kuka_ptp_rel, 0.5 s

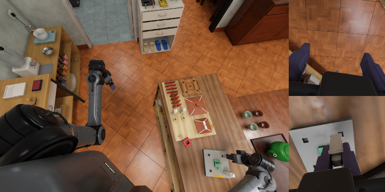R joints 19 14 24 61 -37 -83 -27, 496 -457 921, 0 0 -100, 60 -80 0, 23. L joints -1 -4 43 111 -7 -108 -36, 321 479 1028, 0 0 -100, 0 -100 0, 94. Torso joints 656. Base. Head 41 69. Camera 202 36 1763, 27 24 -93, 65 -76 0

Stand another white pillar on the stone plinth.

R: PTP_REL {A1 1.13, A2 2.08, A3 -1.75, A4 -5.24, A5 1.99, A6 3.90, A7 -0.99}
R: GRIP(0.0)
L: PTP_REL {A1 -0.01, A2 -0.04, A3 -0.08, A4 0.00, A5 0.01, A6 0.03, A7 0.07}
